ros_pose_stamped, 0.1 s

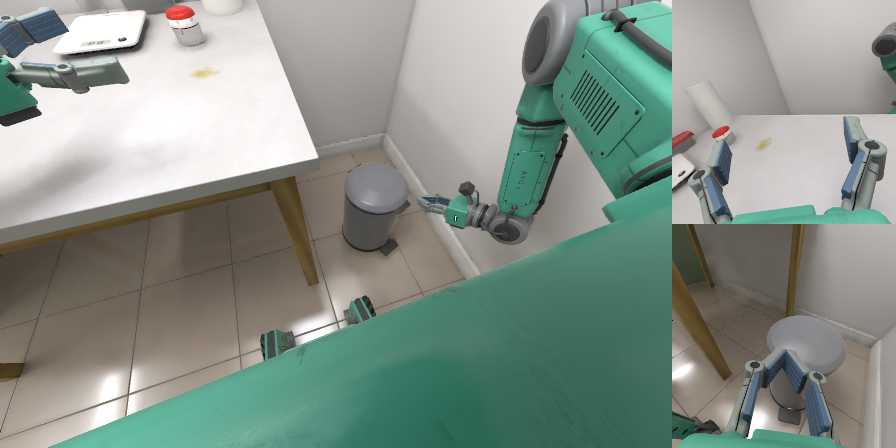R 390 -394 501, 80 46 -38, 44 -89 -13, 0. L 514 145 906, 53 -84 -7, -84 -52 -13, 116. Base. Camera 106 -23 1026, 48 -18 -86, -34 -94 0
right_pose: {position: {x: 0.3904, y: -0.3936, z: 0.5012}, orientation: {x: -0.817, y: -0.155, z: -0.525, w: 0.181}}
right_gripper: {position: 0.0000}
left_pose: {position: {x: 0.5140, y: 0.1449, z: 0.9057}, orientation: {x: 0.617, y: -0.394, z: 0.617, w: 0.289}}
left_gripper: {position: 0.1160}
base: {forward: 0.0000, left: 0.0000, turn_left: 0.000}

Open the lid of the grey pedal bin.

right_pose: {position: {x: 0.3846, y: -0.4202, z: 0.4506}, orientation: {x: -0.836, y: -0.158, z: -0.508, w: 0.135}}
right_gripper: {position: 0.0004}
left_pose: {position: {x: 0.5141, y: 0.1448, z: 0.9060}, orientation: {x: 0.616, y: -0.394, z: 0.617, w: 0.290}}
base: {forward: 0.0000, left: 0.0001, turn_left: 0.000}
